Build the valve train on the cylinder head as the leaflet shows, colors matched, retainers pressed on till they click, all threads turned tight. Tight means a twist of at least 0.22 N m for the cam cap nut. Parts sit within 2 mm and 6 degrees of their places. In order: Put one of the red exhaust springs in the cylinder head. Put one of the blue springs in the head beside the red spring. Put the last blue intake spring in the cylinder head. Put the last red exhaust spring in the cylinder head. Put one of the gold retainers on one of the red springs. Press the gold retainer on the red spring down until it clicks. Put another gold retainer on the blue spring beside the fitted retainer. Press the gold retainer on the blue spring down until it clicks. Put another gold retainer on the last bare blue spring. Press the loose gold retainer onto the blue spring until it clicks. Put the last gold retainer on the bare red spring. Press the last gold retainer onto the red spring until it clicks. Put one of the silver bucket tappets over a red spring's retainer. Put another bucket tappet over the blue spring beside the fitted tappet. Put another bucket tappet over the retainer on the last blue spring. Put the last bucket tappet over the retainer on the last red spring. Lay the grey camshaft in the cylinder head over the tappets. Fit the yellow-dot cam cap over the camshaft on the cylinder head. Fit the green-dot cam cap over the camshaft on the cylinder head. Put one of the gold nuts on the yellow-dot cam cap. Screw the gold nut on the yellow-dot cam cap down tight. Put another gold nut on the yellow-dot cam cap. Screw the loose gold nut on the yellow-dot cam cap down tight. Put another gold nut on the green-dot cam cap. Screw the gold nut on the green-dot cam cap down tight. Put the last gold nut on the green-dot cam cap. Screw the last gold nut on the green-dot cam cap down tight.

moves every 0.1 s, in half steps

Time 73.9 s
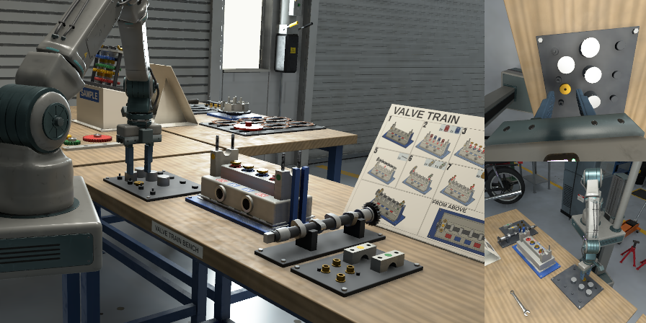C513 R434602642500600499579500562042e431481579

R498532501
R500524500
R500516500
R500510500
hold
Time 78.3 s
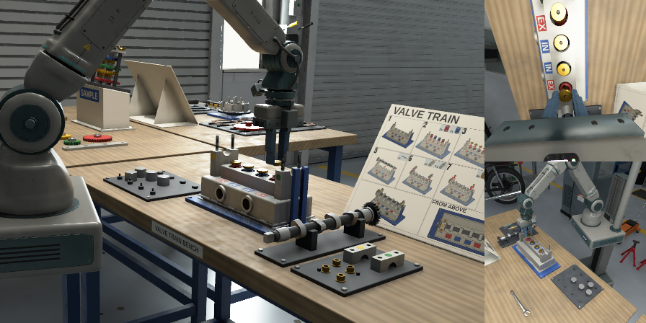C513 R521577577499600499579501562024e459470536

R499516498
hold
hold
hold
R500502500
R501504502
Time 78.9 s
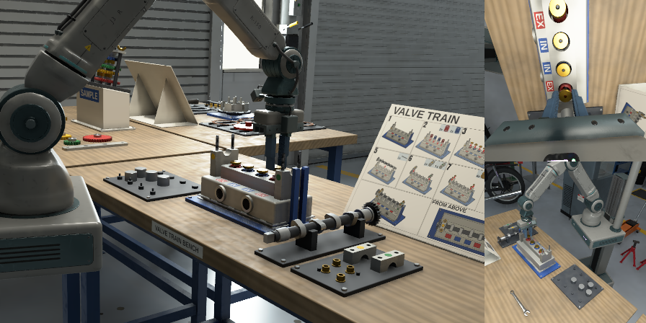C513 R521580577500600499579501562025e460471536

R500510500
R500514500
R500514500
R500510500
hold
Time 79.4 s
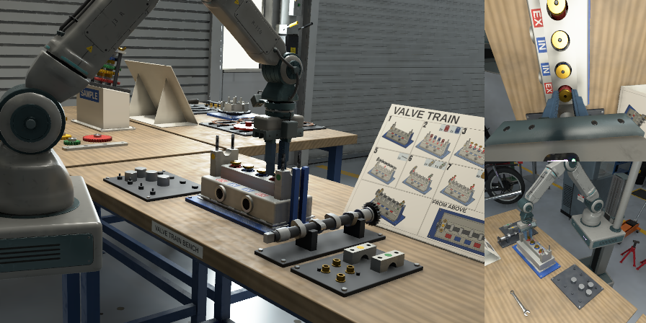C513 R521583577500600499579501562025e461472537

hold
hold
R500500500500500500510
R500500500500500500508
hold
hold
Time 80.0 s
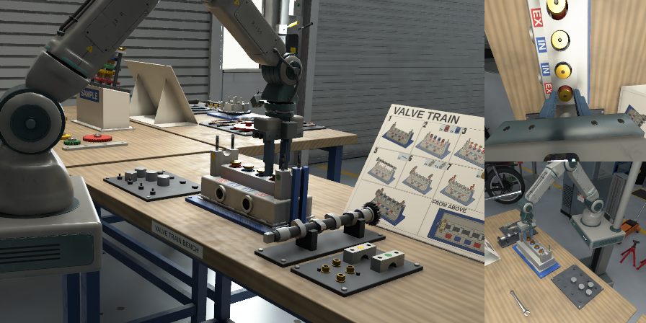C513 R521583577500600499579501562033e461472537

R500494500
R500486500
R500484500
R502490499
hold
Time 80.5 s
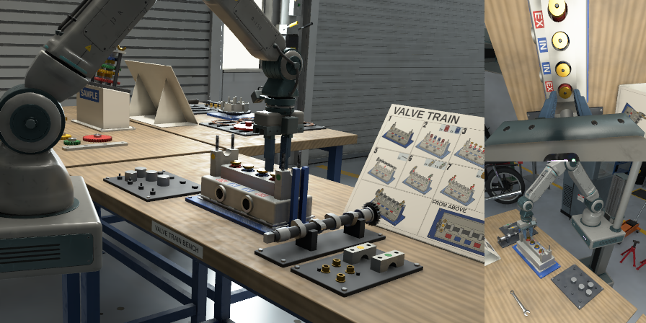C513 R521580577500600499579501562033e460471536

hold
R497500499500500500480
hold
hold
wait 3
R500508500
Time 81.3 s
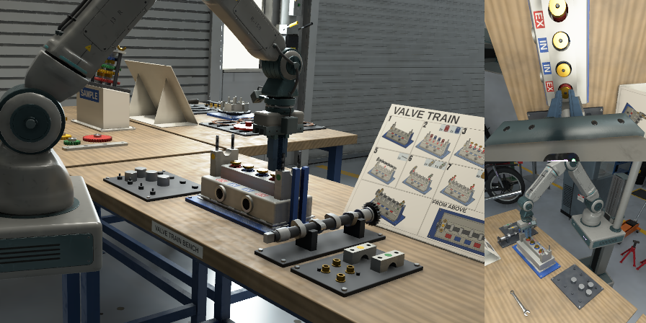C513 R520580577500600499579501562013e460471536

R500518500
R500522500
R502522499
R502528499
R502534499
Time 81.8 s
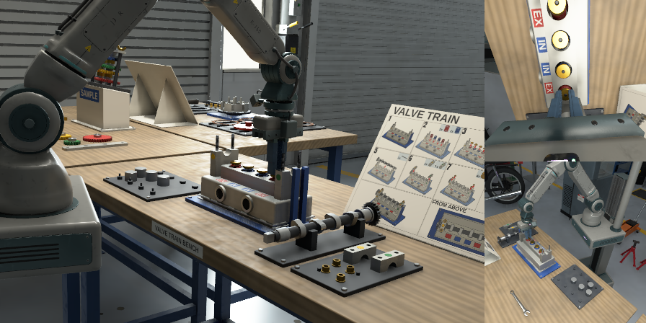C513 R520582577500600499579500562013e461472537

R502534499
hold
hold
R502522499
R502508499
R502490499
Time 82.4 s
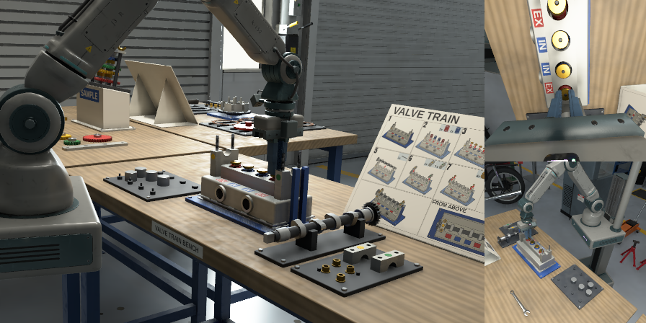C513 R520582577500600499579501562012e461472537

R500472500
R489454509
R476448522
R460448538
R445452552500500500537
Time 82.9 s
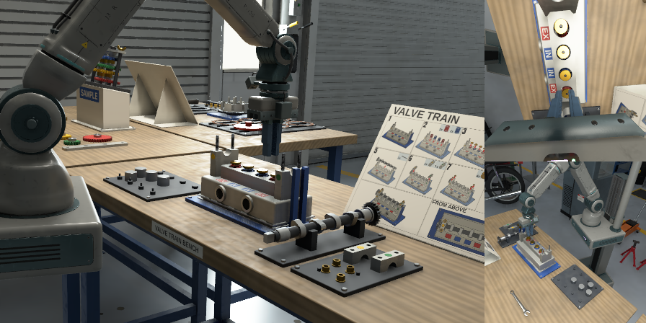C513 R516571581500600499579500562013e454467536

R435460561
R431470566
R427480568
R426488569
R426496569
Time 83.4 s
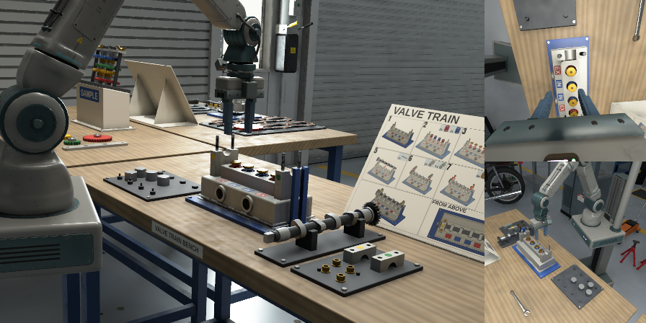C513 R497564600500600499579500562050e445464542

R427502571
R428508570
R428516570
R429522567
R429528567
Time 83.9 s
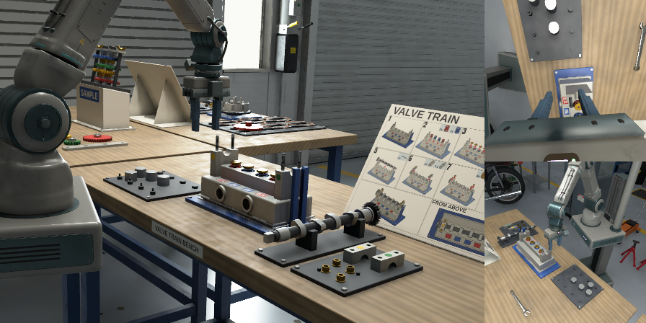C513 R477567619500600499579500562050e441465551

R431534566
R432542565
R436548563
R438554559
R445562552
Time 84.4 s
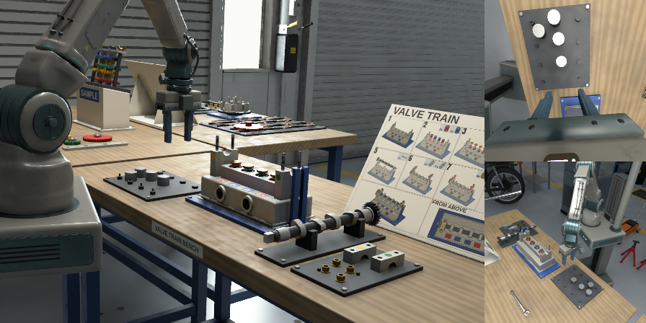C513 R459579637500600499579500562050e439472565

R453566545e490536554
R464564533e492534546
R478556521e497528535
R492542510
R497530502
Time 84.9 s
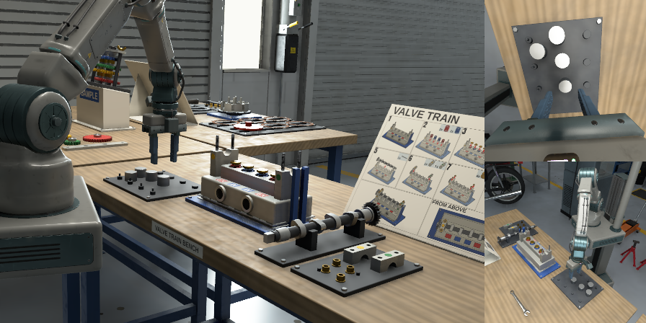C513 R451595645500600499579500562050e438481577

R499514498
R500504500
hold
hold
R500514500
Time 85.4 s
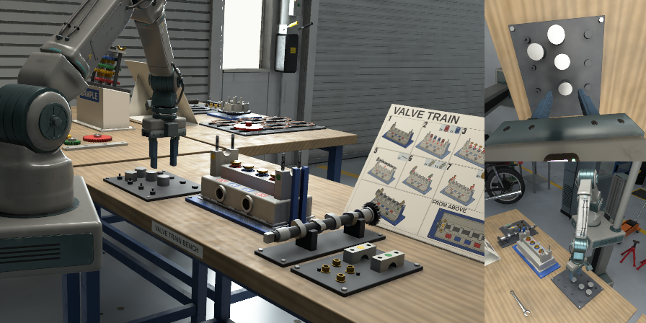C513 R451597645500600499579500562050e438482578

R498530501
R498538501
R501536502
R500528500
R500518500
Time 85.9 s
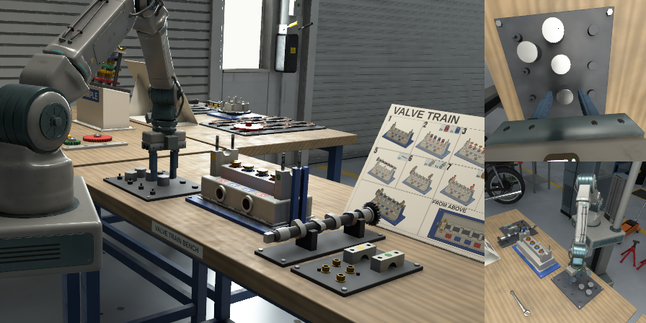C513 R450606645500600499579500562050e439486581

hold
hold
R500500500500500500460
R500500500500500500460
R500500500500500500460
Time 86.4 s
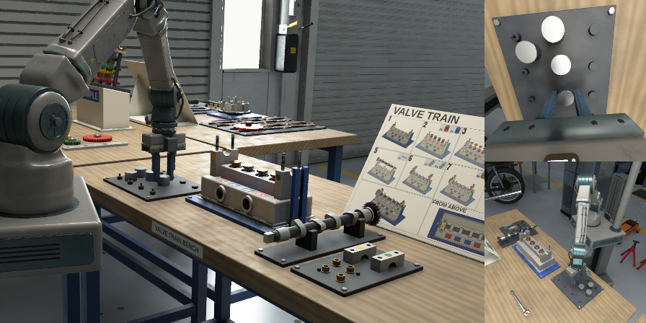C513 R450607645500600499579500562032e439487582

R500498500500500500490
R499498498501500502490
R500500500501500502490
R502500499500500500500
hold
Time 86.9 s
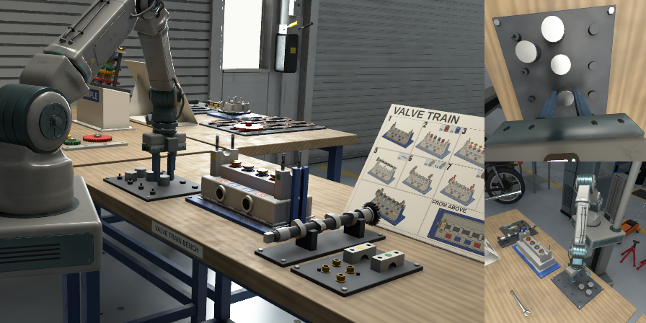C513 R450606645500600500579500562032e440487582

hold
hold
hold
R502480499
R504460495
R513442487
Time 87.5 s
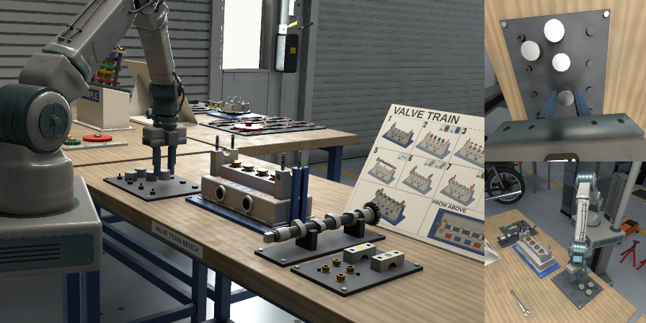C513 R451601644500600500579500562032e439485580

R525430479
R538422471501500502500
R546420461
R553422454501500502500
R558424453501500502500
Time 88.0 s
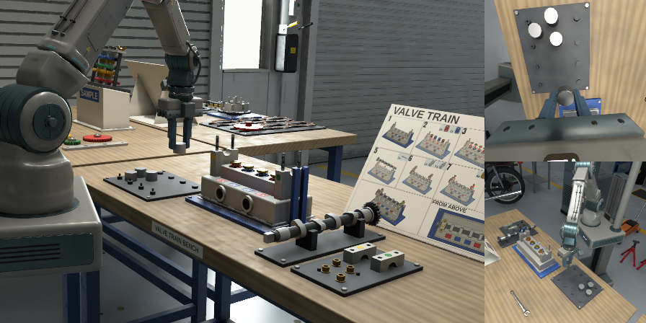C513 R463580635499600501579500562032e441473565

R561430451502500503500
R563436450
R565442446502500503500
R569446444
R574456441503500501500
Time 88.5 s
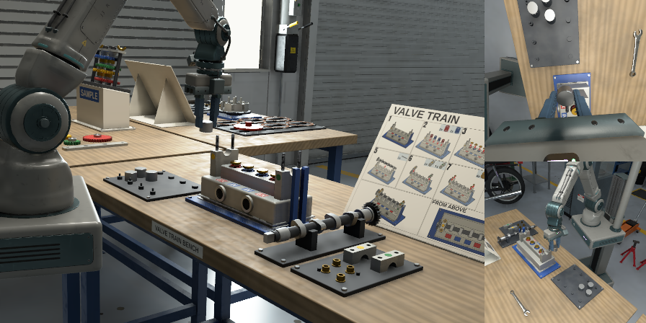C513 R479564622496600503579501562032e443466550

R575470440503500501500
R570490446502500503500
R559510455
R544536465
R530552476502500499500
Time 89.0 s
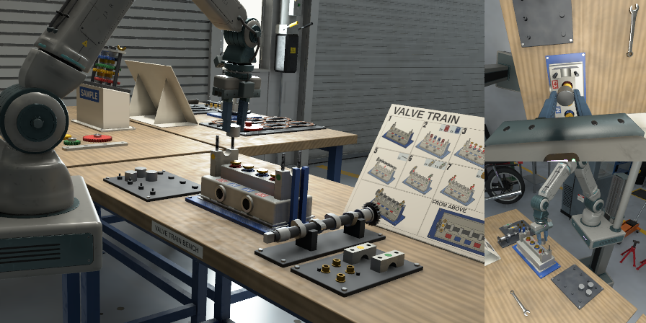C513 R497566607495600505578501562032e449466543

R516560487
R508556495
R503546498
R500532500500502500500
R499516498
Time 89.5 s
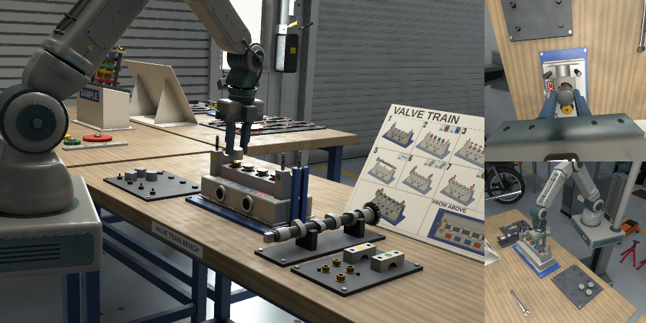C513 R498578606495600505579501561032e454470546

hold
hold
hold
R500510500
R500520500
R499520503
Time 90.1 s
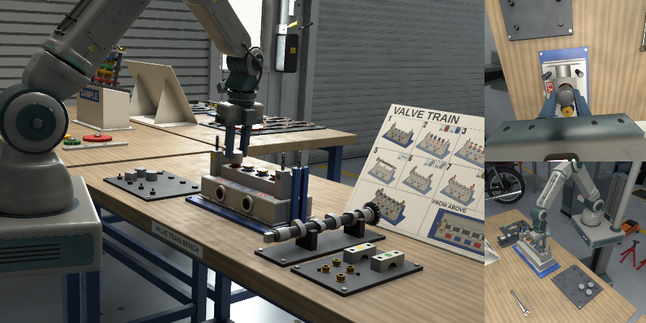C513 R498580606495600505579501561032e455471546

R499516503
R500510500
R501504497
R501502497
R502502499499500498500
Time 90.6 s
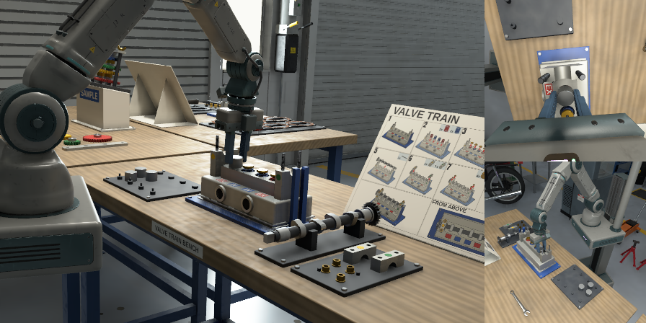C513 R498583606495600506579501561032e456472547

R502502499495500496500
R502502499491500494500
R500502500491500494500
R500502500495500496500
hold
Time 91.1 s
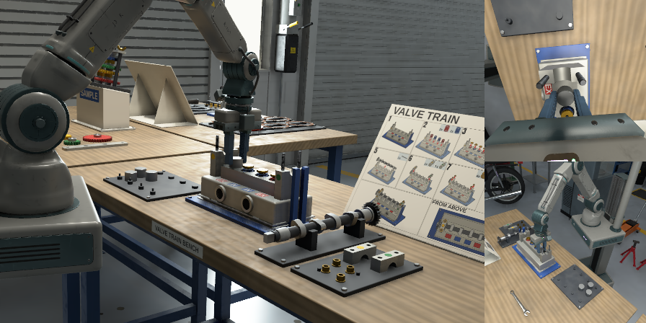C513 R498584606499600500579501561032e455472550

R500500500499500498500
hold
R500500500
hold
R500502500
R500504500500498500511
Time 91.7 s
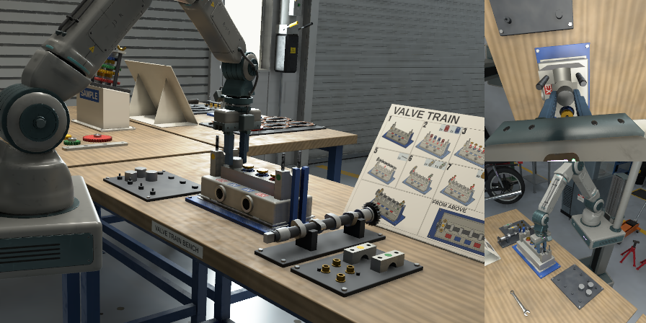C513 R498584606500600499579500561032e455473550

hold
hold
hold
R500498500
R500482500
R498462501
